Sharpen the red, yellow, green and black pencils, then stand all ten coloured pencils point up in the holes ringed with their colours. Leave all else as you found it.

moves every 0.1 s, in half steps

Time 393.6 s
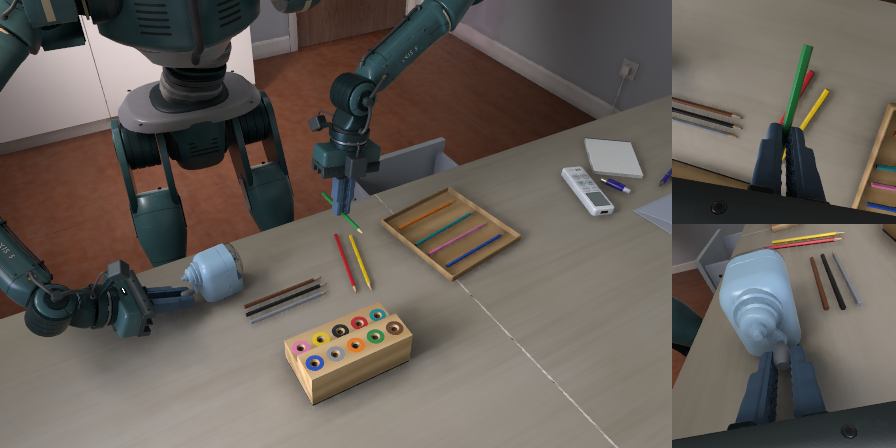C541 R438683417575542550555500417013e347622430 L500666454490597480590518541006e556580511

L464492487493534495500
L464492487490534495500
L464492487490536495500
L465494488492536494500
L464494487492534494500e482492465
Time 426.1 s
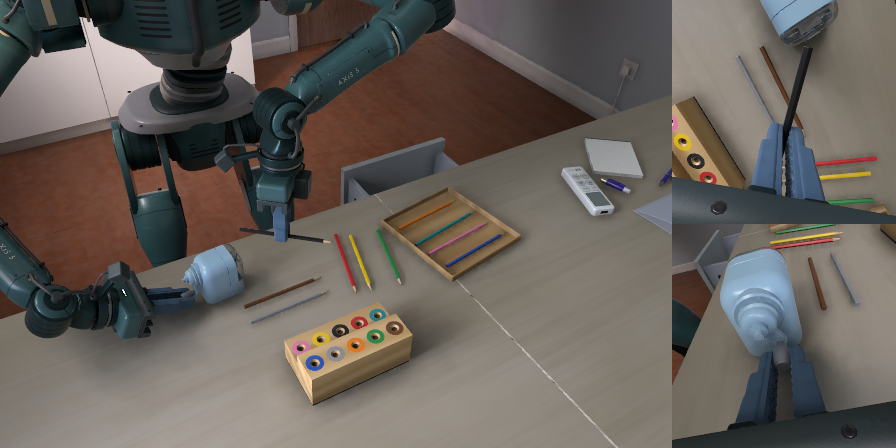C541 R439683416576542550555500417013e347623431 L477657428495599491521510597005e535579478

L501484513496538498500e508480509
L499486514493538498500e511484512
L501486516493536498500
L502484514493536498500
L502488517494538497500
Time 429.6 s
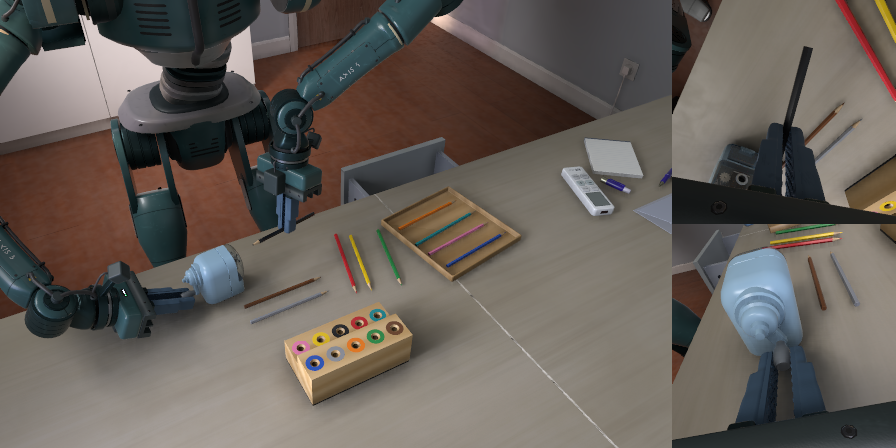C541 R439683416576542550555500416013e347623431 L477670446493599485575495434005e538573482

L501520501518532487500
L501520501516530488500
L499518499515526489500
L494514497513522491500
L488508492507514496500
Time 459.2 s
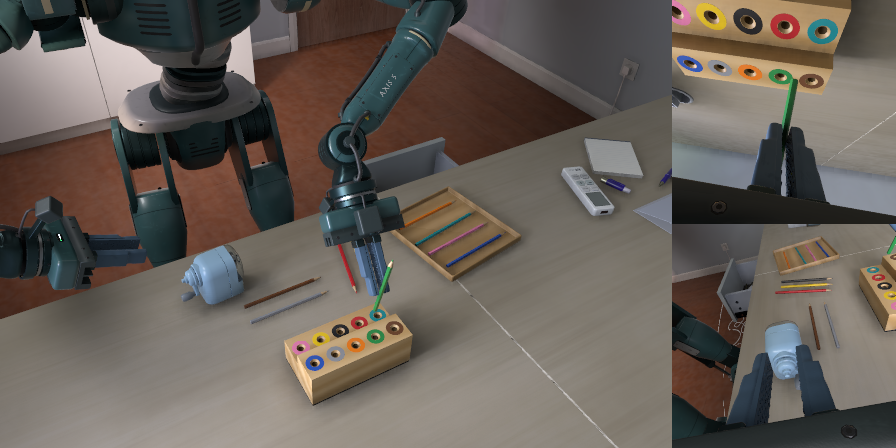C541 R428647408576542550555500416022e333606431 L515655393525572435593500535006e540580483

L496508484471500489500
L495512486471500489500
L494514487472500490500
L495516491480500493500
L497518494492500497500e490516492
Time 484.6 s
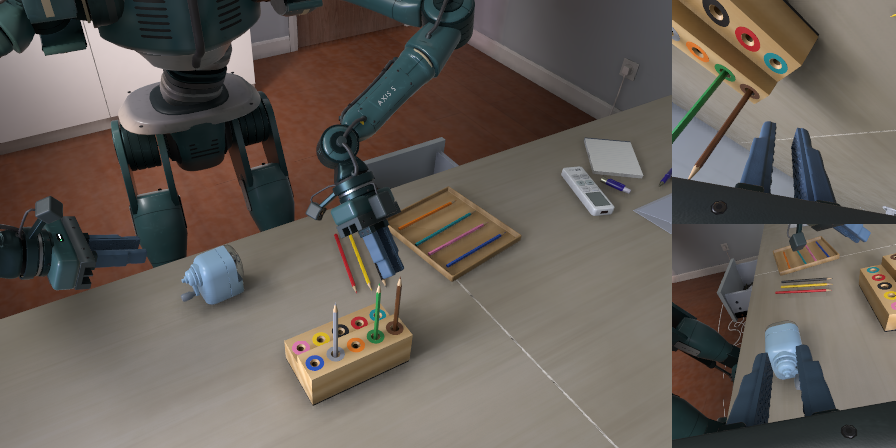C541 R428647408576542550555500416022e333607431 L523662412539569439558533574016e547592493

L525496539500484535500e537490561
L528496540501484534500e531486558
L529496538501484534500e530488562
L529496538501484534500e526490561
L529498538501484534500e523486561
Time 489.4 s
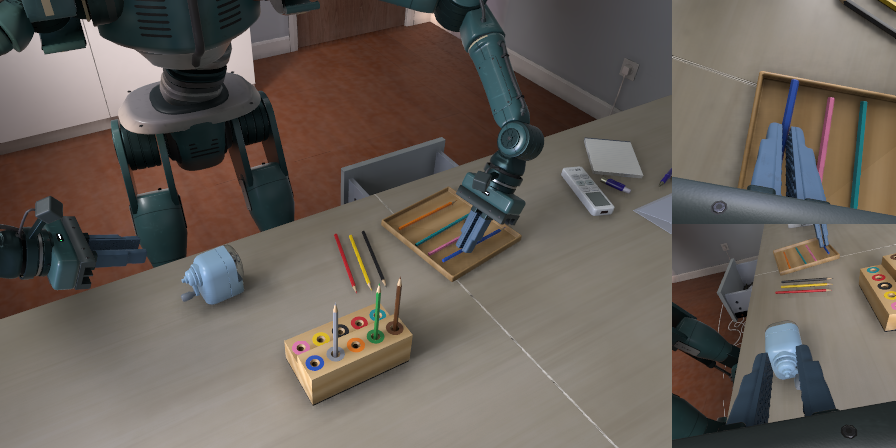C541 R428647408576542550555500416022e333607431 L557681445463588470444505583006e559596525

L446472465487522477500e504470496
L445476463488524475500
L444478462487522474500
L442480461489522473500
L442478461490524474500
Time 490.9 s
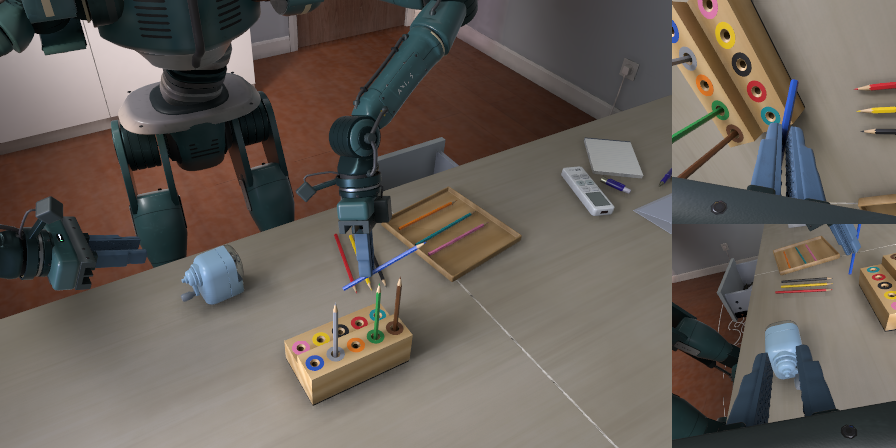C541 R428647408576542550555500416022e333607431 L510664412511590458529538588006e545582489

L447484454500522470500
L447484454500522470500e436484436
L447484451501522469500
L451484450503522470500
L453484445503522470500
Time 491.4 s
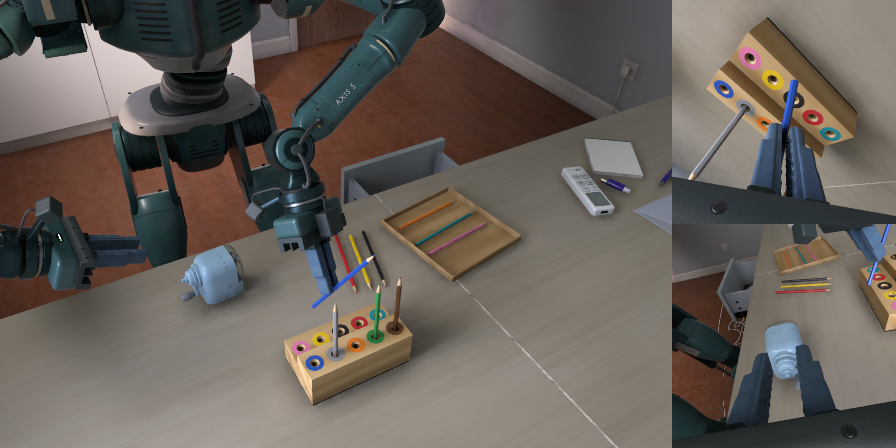C541 R428646408576542550555500416022e333608431 L496660399527585454556525579006e528579472

L454486444504522469500
L462488440504520469500
L472490439504518472500e424504467
L488494448504516478500
L500500462504512483500
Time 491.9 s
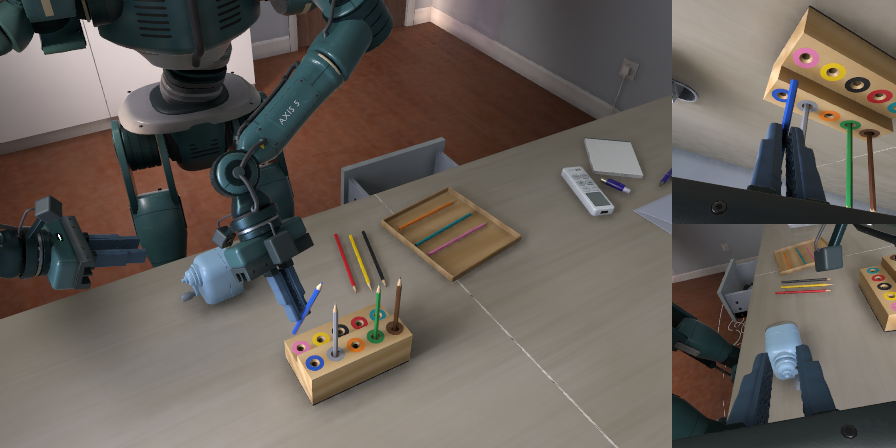C541 R428646408576542550555500416022e333607431 L487657383540578452574503567006e507581462

L504502480500506492500
hold
hold
hold
hold
hold
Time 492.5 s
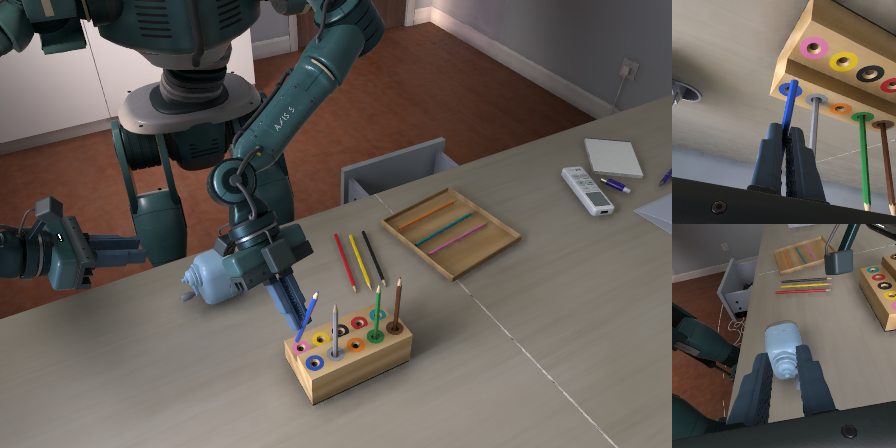C541 R428647408576542550555500416022e333607431 L488657381542577451576500565006e505582461

L501502499
hold
L500502500
hold
L500500500501500499500
hold
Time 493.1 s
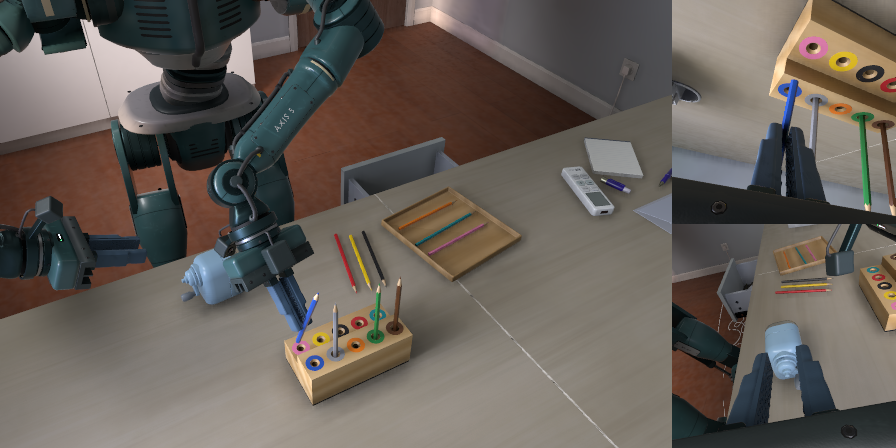C541 R428647408576542550555500416022e333607431 L488658380542577452576500565006e505582461

L501500499497500497500
L504498496489500491500
L507498493481500485500
L509498492477502481500e493516498
L508502490477502478500e496532501
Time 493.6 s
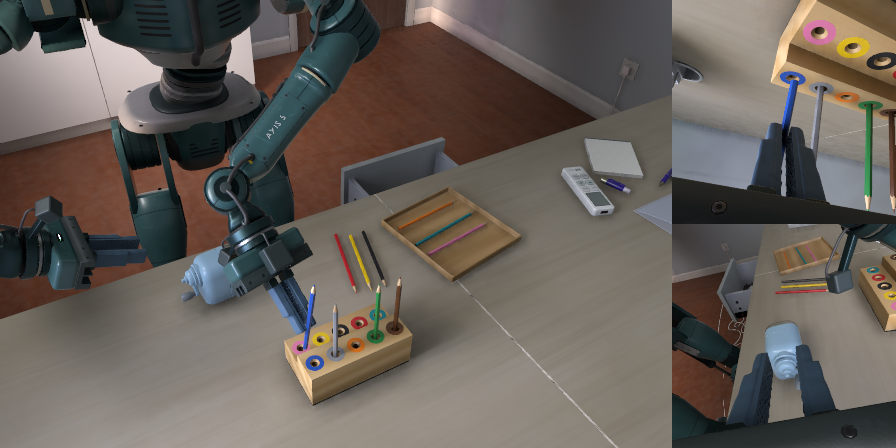C541 R428646408576542550555500416022e333606431 L490657379551563441576500565006e504584461

L509506492477500481500e496540501
L507510493481500485500e497538503
L507514493489502491500e496530501
L504518496e500526503
L501518499499500499500e501528504
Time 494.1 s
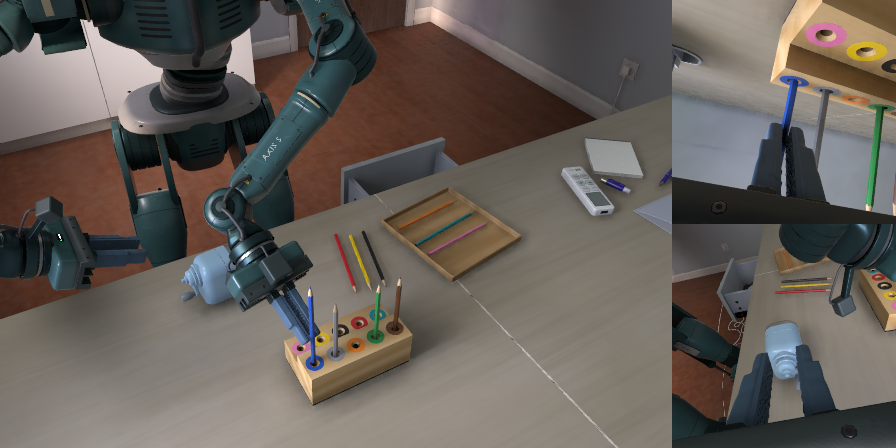C541 R428647408576542550555500416022e333607431 L491661377556551434576500565006e503593461

L501520499
L499528501
L500532500
L500536500
L499528501
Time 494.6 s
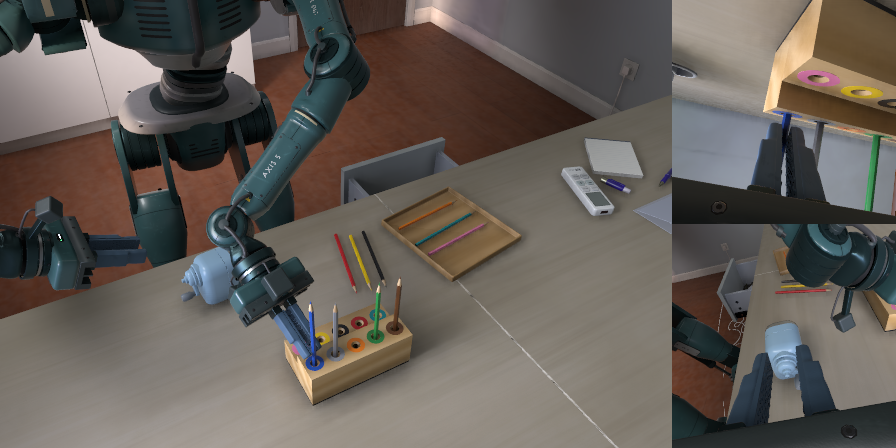C541 R428647408576542550555500416022e333607431 L491669377556550435576500565006e501600462

L499512501
hold
hold
L500500500503500500510
hold
L500500500500500500500
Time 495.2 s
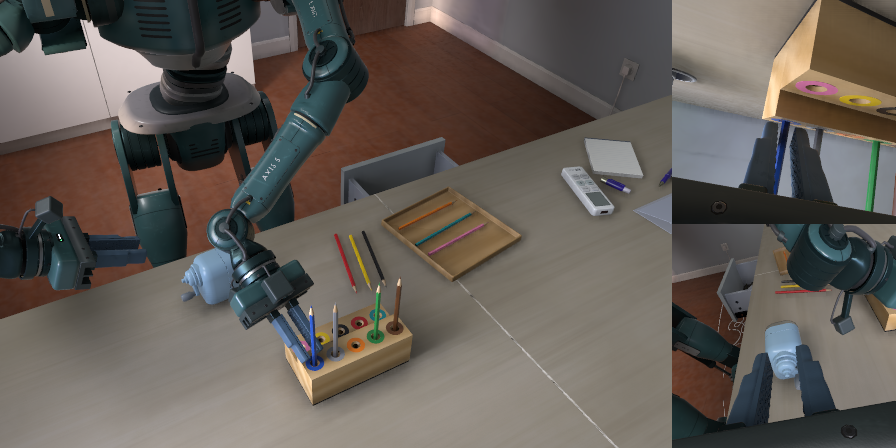C541 R428647408576542550555500416022e333607431 L491670377556551435576499565016e500602462

hold
L498498504
L488488514
L480476526500500503500
L483464532498496513500
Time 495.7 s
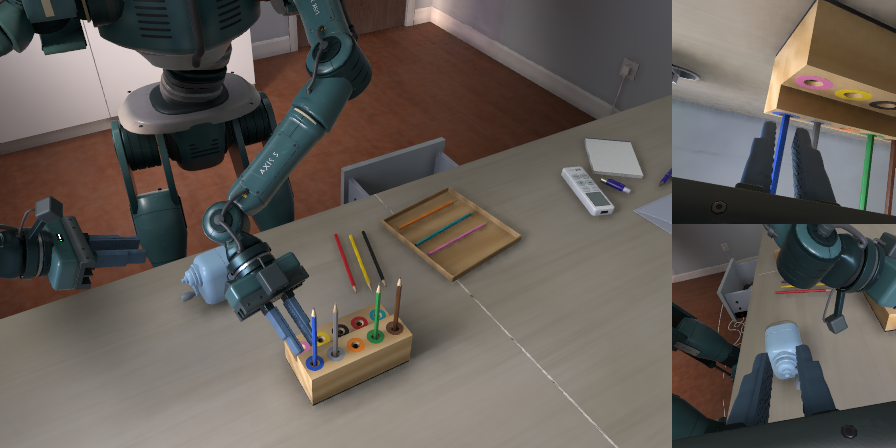C541 R428647408576542550555500416022e333607431 L489667380556551434576500565016e502599462

L494454535497492524500
L505456547497490532500
L514460557497488535500
L523468563497488535500
L528474566497488535500
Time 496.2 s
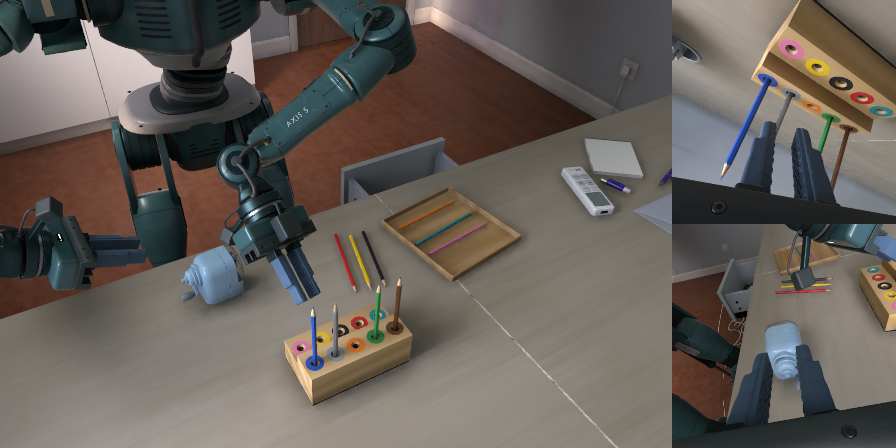C541 R428647408576542550555500416022e333607431 L490656394545564437567523571016e522591469

L534482570498486537500e582484555
L535488568501484537500e575486559
L535492568503484536500e569496564
L538496568501484534500e569498573
L539498570503482536500
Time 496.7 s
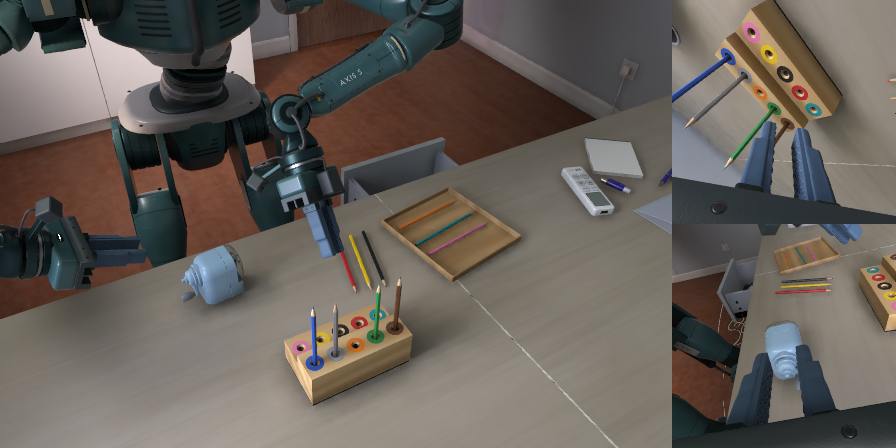C541 R428647408576542550555500416022e333607431 L500652413529576442545542579016e543588486

L538498568503482536500
L539500567504484534500
L541502568504484534500
L539504567506482533500e540492594
L539504567506480533500
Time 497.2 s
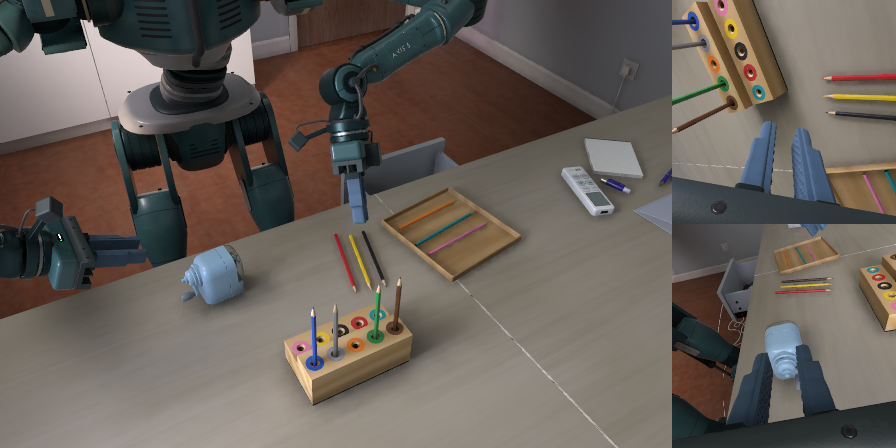C541 R428647408576542550555500416022e333607431 L511652432512585448516550585016e557588512

L541506566508480533500
L541508566508482533500
L541510566510482532500
L542510567510480532500
L541510566511480530500
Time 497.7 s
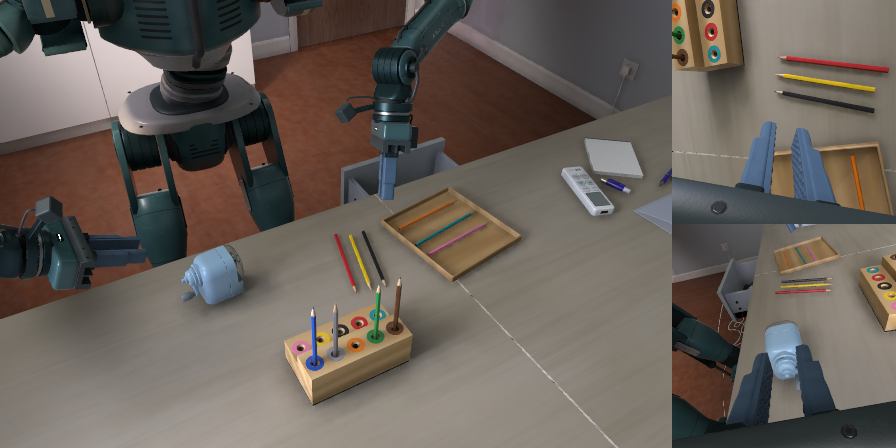C541 R428647408576542550555500416022e333607431 L522654451493589456484543589016e560587540

L541512566511482530500
L541514566511480530500
L541516566513480529500
L539520564516482529500
L540524564516482529500
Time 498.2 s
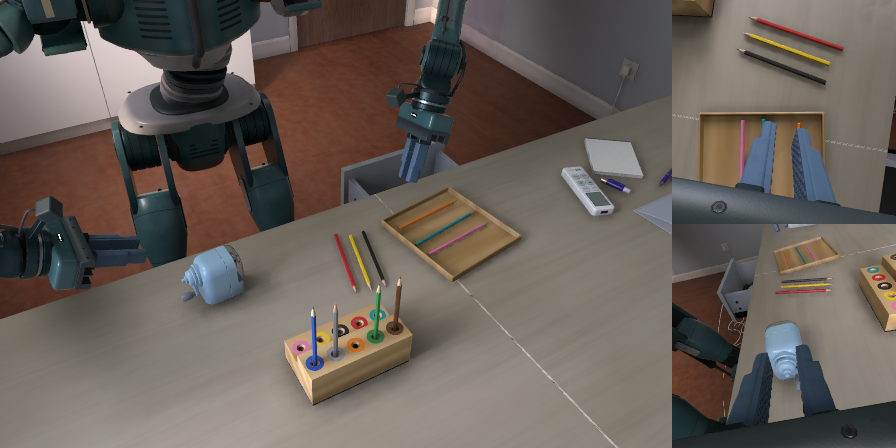C541 R428647408576542550555500416022e333607431 L533658469475590464458524588016e557585560

L538528563517480528500
L536532557519482526500
L525536542515486522500
L513534526511490515500
L505520512
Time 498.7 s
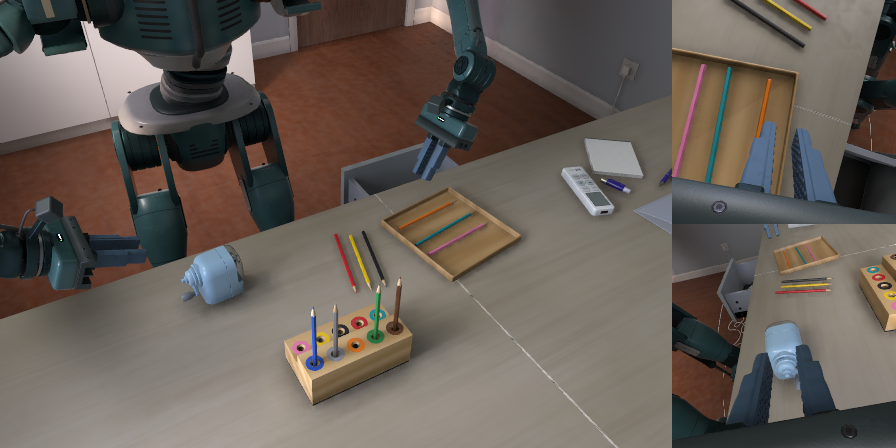C541 R428647408576542550555500416022e333607431 L541666482460587471443501582016e555585564

hold
L500502500
L500500500500500500500
L500500500
L499504496
L498524483
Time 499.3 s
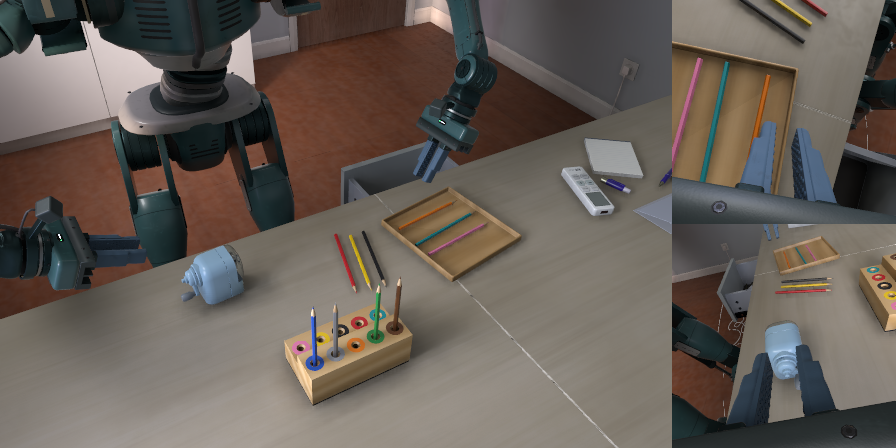C541 R428647408576542550555500416022e333607431 L541668482459587471442500582016e555585564

L497548467e519510447
L499562463
L500564465
L498552480
L499534493
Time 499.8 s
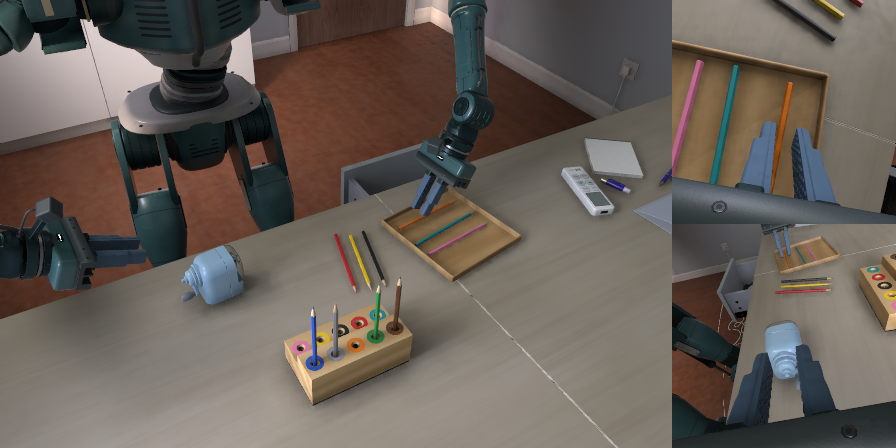C541 R428647408576542550555500416022e333607431 L541683473459587472442499582016e559590549

L500526500
L500522500
L503512500
L501508501500498500485
hold
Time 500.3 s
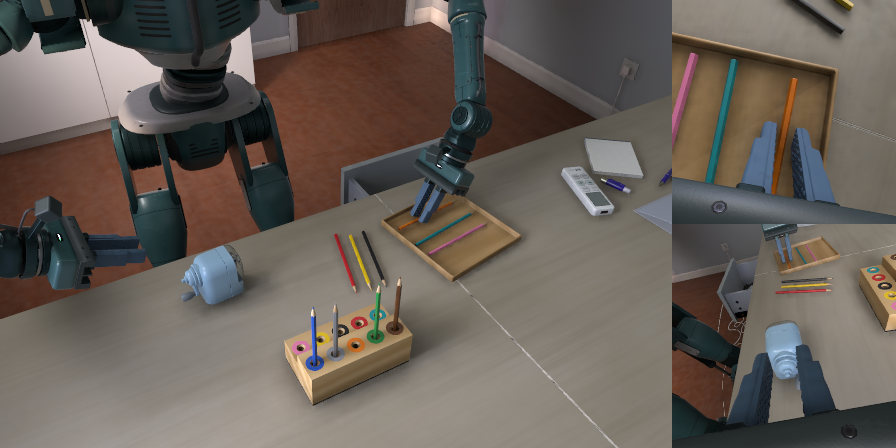C541 R428647408576542550555500416022e333607431 L541686473459586471442500581012e559591547

L501508501501500499500
hold
hold
hold
L500492503
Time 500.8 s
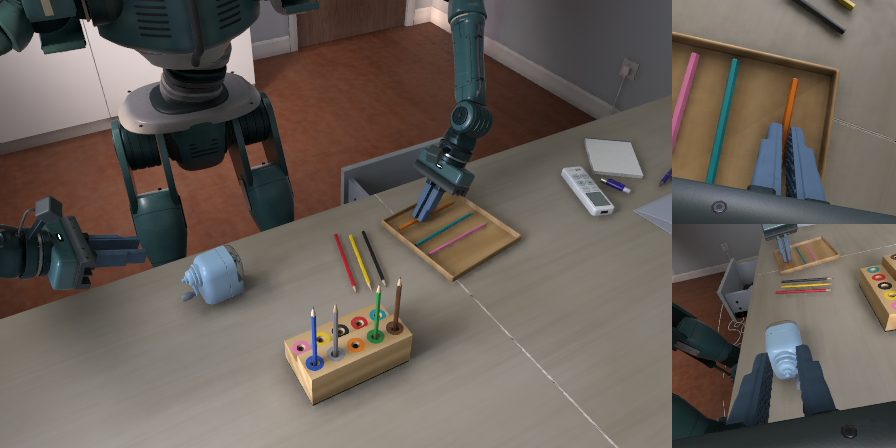C541 R428647408576542550555500416022e333607431 L541686473459587471442500581006e559591547

L499478499
L491466484496504496500
L482466471492512488500
L476470459490518480500
L471472451487520477500
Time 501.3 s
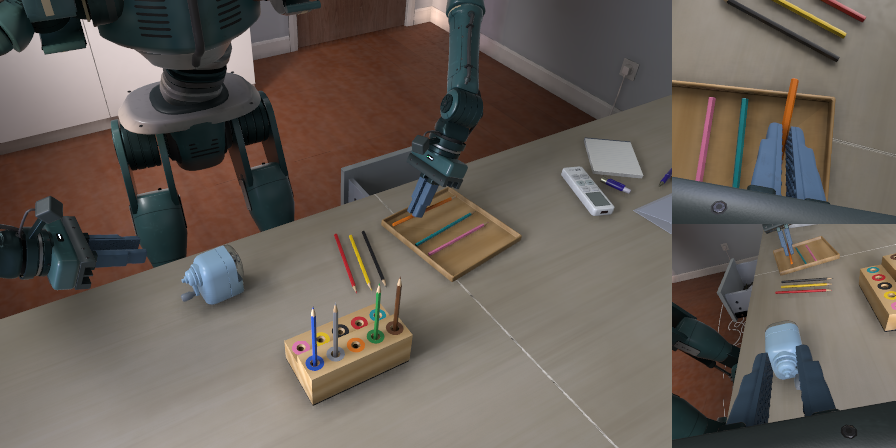C541 R428647408576542550555500416022e333607431 L537678466466589469451511586006e559589548

L468474448486522475500
L467476446487524474500
L469478445489524473500
L469478445490522474500
L469478445490522474500e500494441
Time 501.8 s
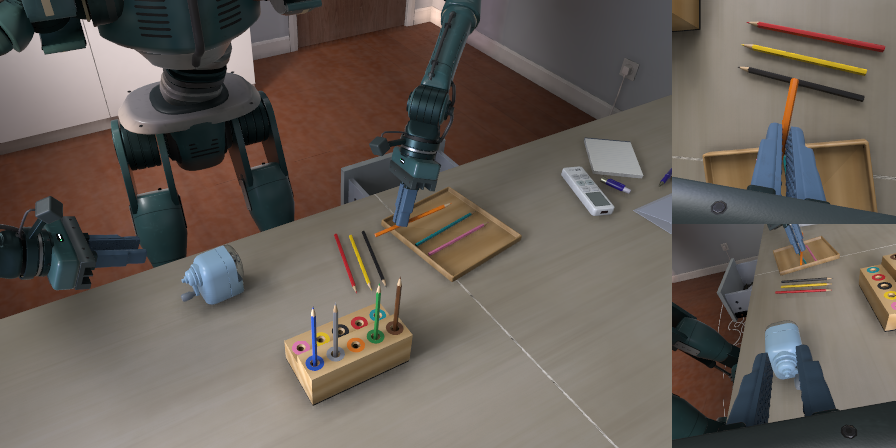C541 R428647408576542550555500416022e333607431 L528671451482592464476531592006e560589537

L469480445491524473500
L469482445493524471500
L469482445493524471500
L470482443493524471500
L472482442494524473500
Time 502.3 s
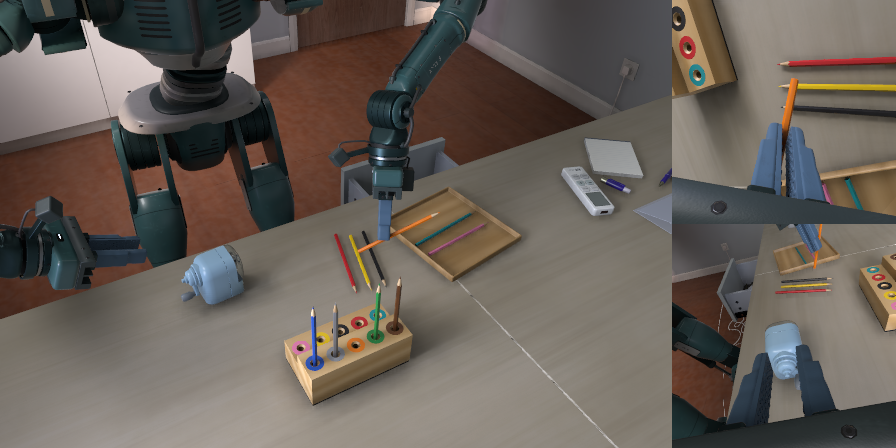C541 R428647408576542550555500416022e333607431 L519666436499592460508540591006e558588518

L472482442496522471500
L470482443497522470500e472486422
L470482443497522470500
L472484442498524472500
L473484441500524470500
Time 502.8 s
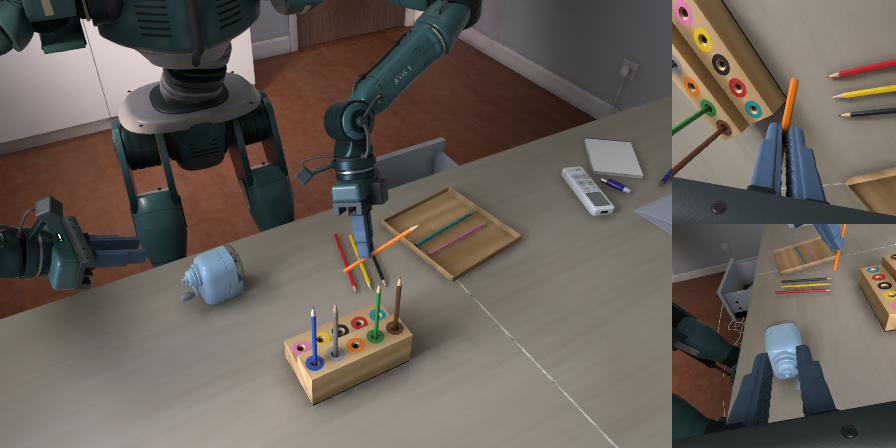C541 R428647408576542550555500416022e333607431 L511662420515589457538535585006e551586498

L473484441500522470500
L473486441500522470500
L476486441501522469500e446484435
L476486438503522468500
L479488438504520469500
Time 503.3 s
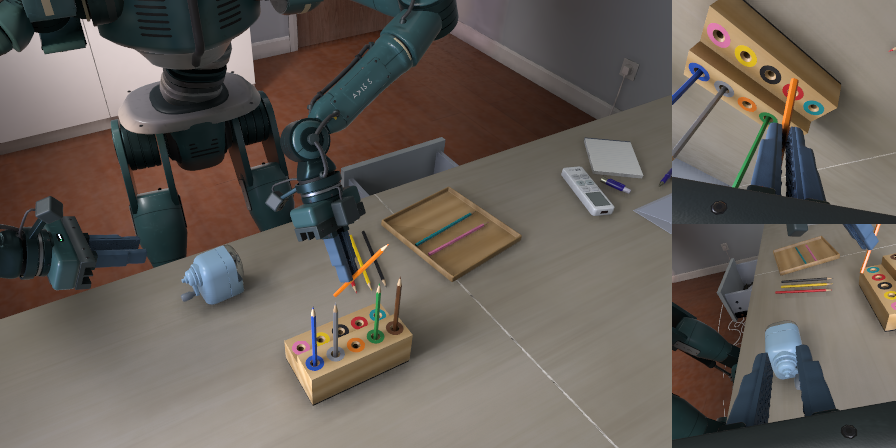C541 R428647408576542550555500416022e333607431 L504658403531583454564518575006e536582479

L483492437503520470500
L487496439504518472500
L495502450504516478500
L503504465504512483500
L504504483502506490500
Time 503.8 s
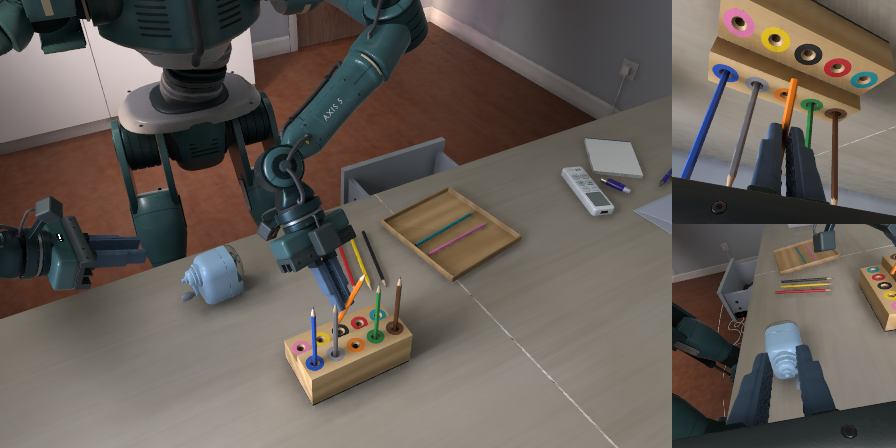C541 R428647408576542550555500416022e333607431 L502658389542577452576500565006e523584469

Le492492494
L500500500
hold
L501498499499500499500
L503498497492500494500
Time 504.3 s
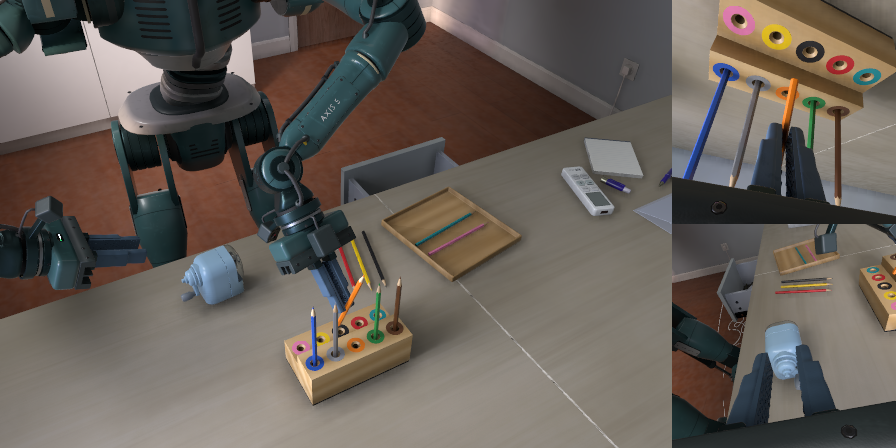C541 R428646408576542550555500416022e333607431 L503658389543576450576500565006e522583468

L506498495485500489500
L509498489480500483500
L509498486475500479500
L509500489475500479500
L508502490478500482500
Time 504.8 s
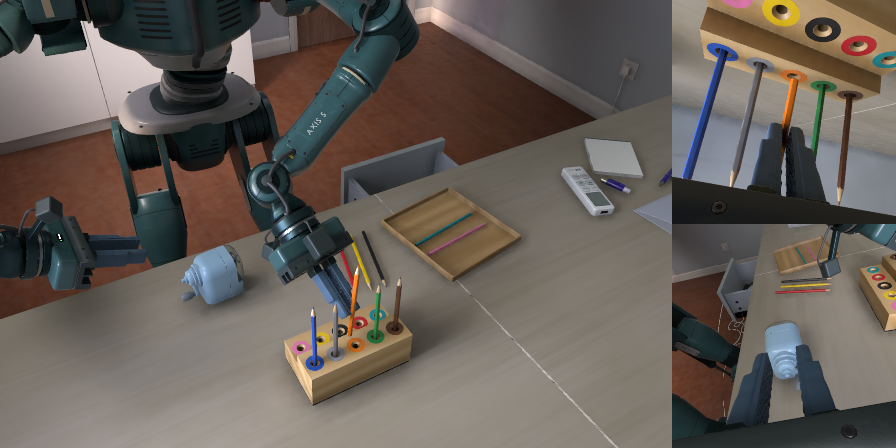C541 R428647408576542550555500416022e333607431 L505658386554556437576500565006e519586467

L508508490486500488500
L506516492495500494500
L503518494497500497500e496526501
L501518499e503528506
L501522501
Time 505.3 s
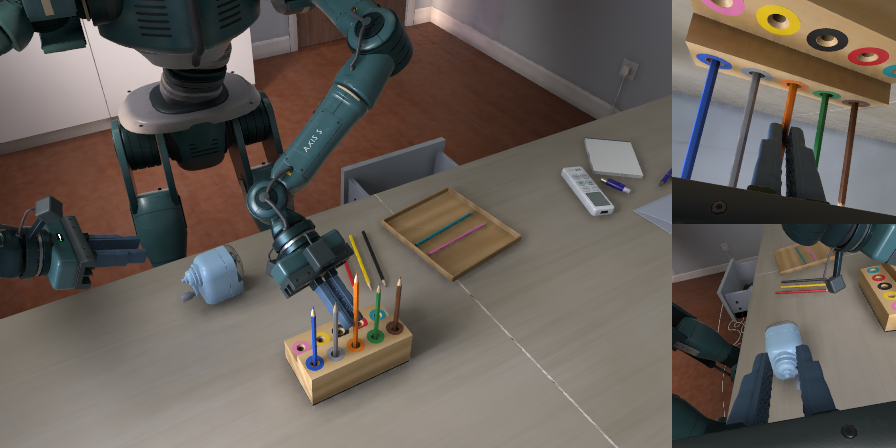C541 R428647408576542550555500416022e333606431 L506662385557550435575500566006e517592467

L500530500
L499532499
L499534501
L499522501
hold
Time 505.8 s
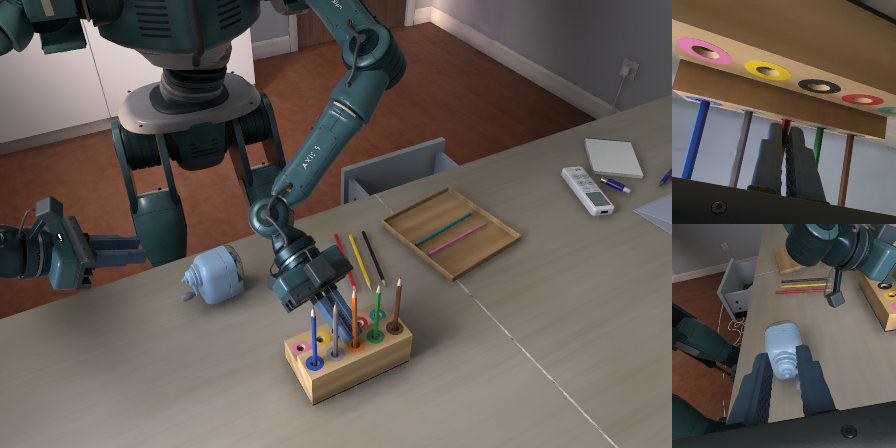C541 R428647408576542550555500416022e333607431 L506670385557550435575500566006e515599467

hold
hold
hold
L500500500500500500510
hold
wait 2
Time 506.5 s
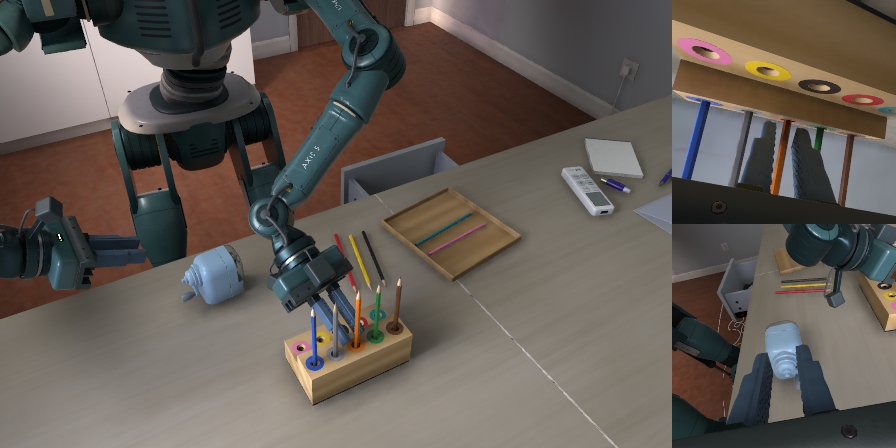C541 R428647408576542550555500416022e333607431 L506670385557550435575500566016e515599467

L494494508
L482484522
L479482530506500503500e511476501
L481490536518502508500e520470504
L487496542528502510500e522472507
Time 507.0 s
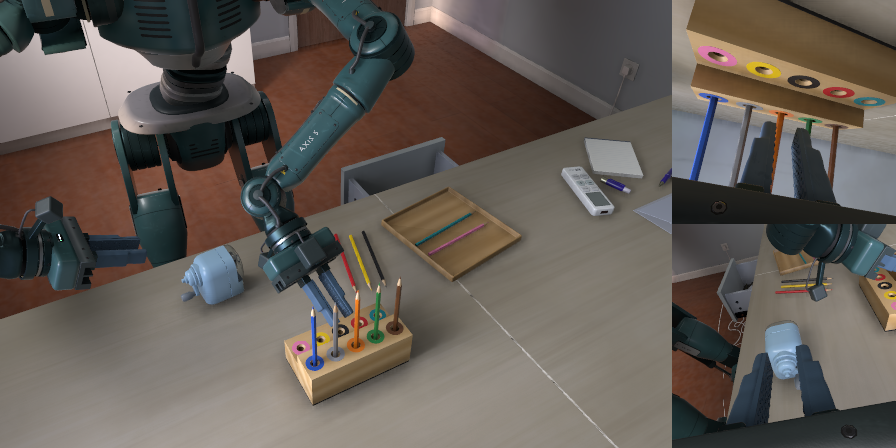C541 R428647408576542550555500416022e333607431 L501667392554558439576497564016e518594467

L492496548534502510500e525468510
L498494551536504513500
L500496551535504514500
L505496550535504514500
L509496549535506514500
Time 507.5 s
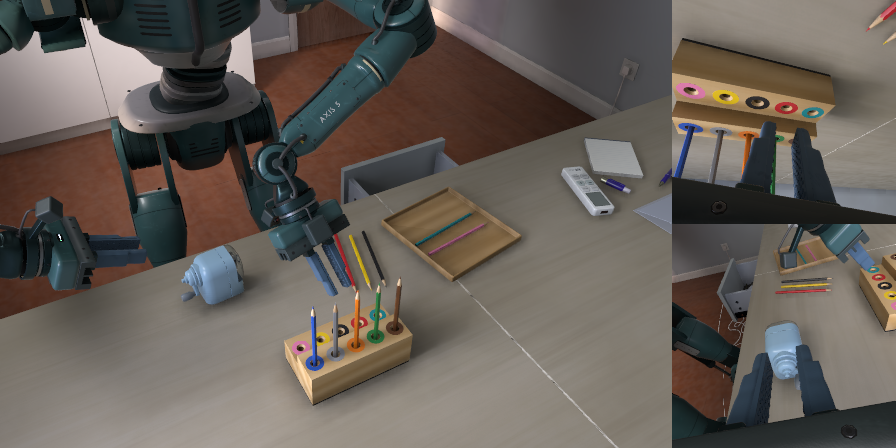C541 R428647408576542550555500416022e333606431 L501665406543581460580486558016e527586472

L512494549535506514500
L513496550536506516500
L515494549535506517500e527482521
L515494549533506516500
L518496549533506516500
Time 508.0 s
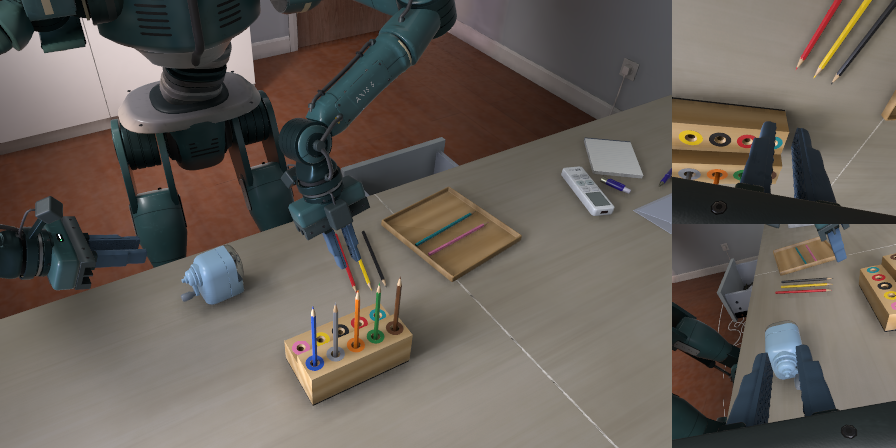C541 R428647408576542550555500416022e333606431 L505663420528595486587482547016e536582478

L519496548533506519500
L519496548533508519500
L519498548532508517500
L519500548530506518500
L520502549532508520500
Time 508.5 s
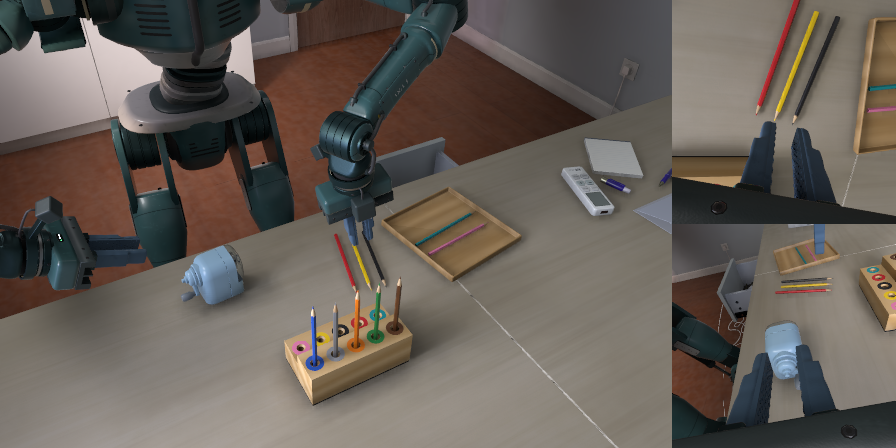C541 R428647408576542550555500416022e333606431 L510662433510598514593486535016e542583485

L522502548532508520500
L521506546532506520500
L521510543530506521500
L516518542529508523500e500516500
L513522535525506518500e496520496
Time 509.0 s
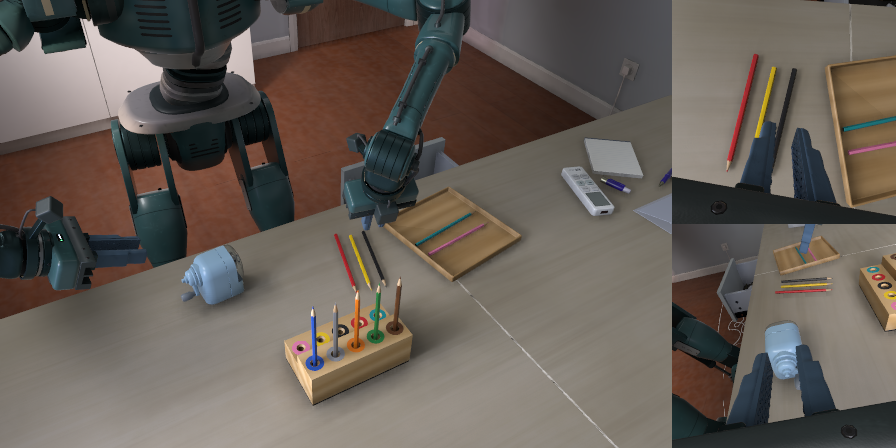C541 R428647408576542550555500416022e333607431 L516665446492591542597497525016e544587488

L507524523519504512500
L502520514514502509500
hold
hold
hold
hold
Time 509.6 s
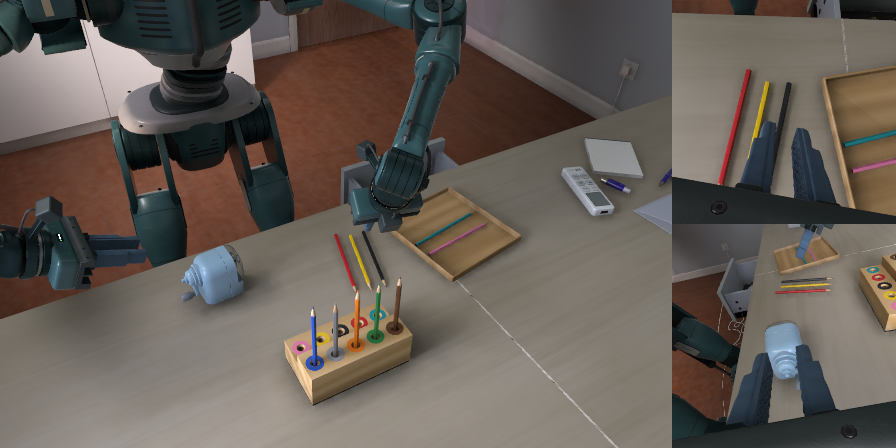C541 R428647408576542550555500416022e333607431 L516668448488586549597500524016e543591487

L486526505
L470550509499502499500
L467564511
L473564509
L483552505
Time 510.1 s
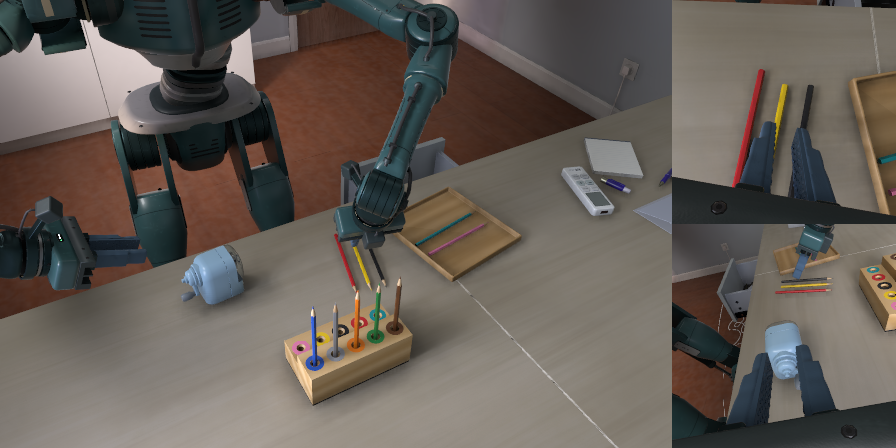C541 R428647408576542550555500416022e333607431 L510681450489587549597500523016e540598485

L493534501
L500524500e492508494
L503520500
L500512500
hold
